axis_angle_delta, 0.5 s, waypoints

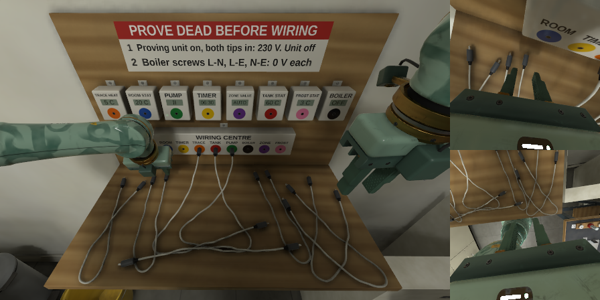R 344 -205 366, 14 2 -99, 8 -100 -1, 32. L 564 198 172, 41 1 -91, 5 -100 1, 32. Base. Head 0 39. Camera 150 0 592, 78 0 -63, 0 -100 0

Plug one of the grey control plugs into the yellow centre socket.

right position: 0.0 0.0 0.0
left position: 2.2 0.2 -3.6; rotation: 0.70 -0.39 0.60 0.5
base: 0.0 0.0 0.0
head: 0.1 -0.1
